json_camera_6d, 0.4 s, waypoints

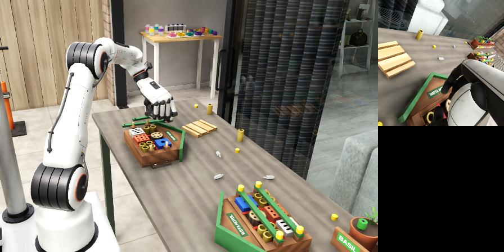R -125 -19 1441, -5 90 43, 87 26 -42, 20, tips 24 38 155, 24 95 157, 9 62 105, -14 57 94, -30 55 84. Base. Camera 720, 4 -90 -44
{"arm": {"position": [-0.125, -0.019, 1.441], "rotation": [0.492, -0.354, 0.795, 0.869, 0.257, -0.423], "gripper": 0.020, "thumb": [0.024, 0.038, 0.155], "index": [0.024, 0.095, 0.157], "middle": [0.009, 0.062, 0.105], "ring": [-0.014, 0.057, 0.094], "little": [-0.030, 0.055, 0.084]}, "base": [0.000, 0.000, 0.000]}

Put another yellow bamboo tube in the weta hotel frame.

{"arm": {"position": [0.008, -0.014, 1.455], "rotation": [0.061, -0.438, 0.897, 0.997, 0.069, -0.034], "gripper": 0.019, "thumb": [0.024, 0.038, 0.155], "index": [0.024, 0.095, 0.157], "middle": [0.009, 0.062, 0.105], "ring": [-0.014, 0.057, 0.093], "little": [-0.030, 0.055, 0.084]}, "base": [0.000, 0.000, 0.000]}
